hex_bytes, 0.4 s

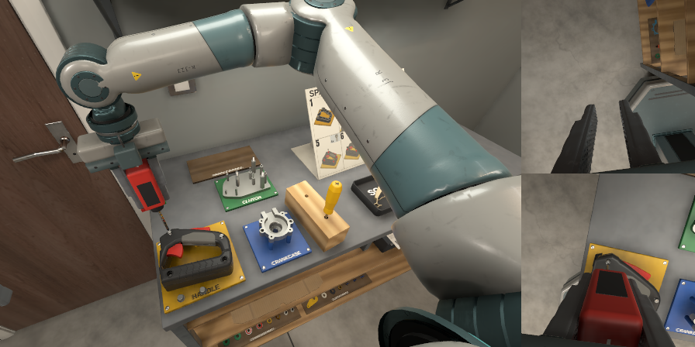R -230 394 332, 1 100 0, 89 -1 45, 42. L -454 433 138, 0 100 0, 92 0 39, 29. Base. Head -24 44. Camera 596, 0 70 72, 100 0 0

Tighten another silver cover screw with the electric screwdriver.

7FE7F98B6800800800C0C800800800800800800C57800800800800800
